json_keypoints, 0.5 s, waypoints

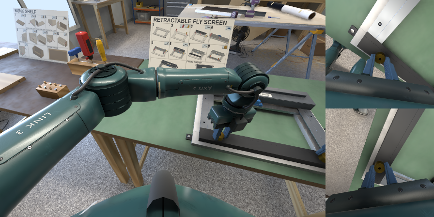R 304 -480 54, 1 1 -100, 92 40 1, 25. L 377 -189 55, -1 0 -100, 22 -98 0, 25. Base. Head 0 45. Camera 111 0 438, 71 0 -70, 0 -100 0
{"right": {"points": [303.2, -481.3, 174.4, 283.4, -489.2, 54.1, 325.0, -471.3, 54.6]}, "left": {"points": [377.9, -188.9, 175.5, 382.0, -211.2, 55.5, 372.2, -167.1, 55.4]}, "base": [0.0, 0.0, 0.000], "head": [0.002, 0.778]}

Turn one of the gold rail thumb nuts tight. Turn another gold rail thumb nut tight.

{"right": {"points": [302.9, -480.0, 174.2, 288.8, -465.9, 54.2, 319.3, -491.0, 54.2]}, "left": {"points": [378.0, -189.7, 175.3, 362.0, -202.8, 55.5, 392.5, -177.8, 55.2]}, "base": [0.1, -0.1, 0.000], "head": [0.002, 0.777]}
